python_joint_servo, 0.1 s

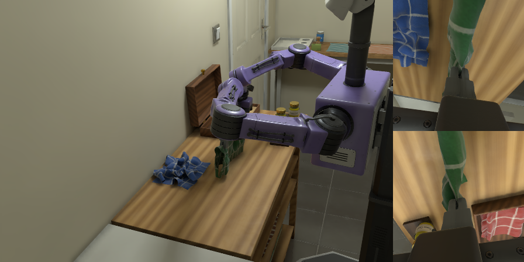R joints 102 20 83 95 -49 -107 10, 483 -18 938, 6 -5 -100, 99 13 5, 2. L joints 106 38 78 109 -42 -124 30, 458 164 937, 1 30 -95, -99 -13 -5, 3. Torso joints 688. Base. Camera -166 1277 1642, 50 -74 -45, -85 -53 -7
right.servo_j([1.785, 0.354, 1.453, 1.649, -0.847, -1.872, 0.176])
right.gripper.move(0.002)
left.servo_j([1.854, 0.660, 1.353, 1.896, -0.734, -2.171, 0.526])
left.gripper.move(0.003)
torso.move(0.688)
base.move(0.000, 0.000, 0.000)

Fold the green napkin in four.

right.servo_j([1.775, 0.399, 1.435, 1.782, -0.927, -1.821, 0.241])
right.gripper.move(0.000)
left.servo_j([1.839, 0.692, 1.341, 2.010, -0.804, -2.127, 0.592])
left.gripper.move(0.000)
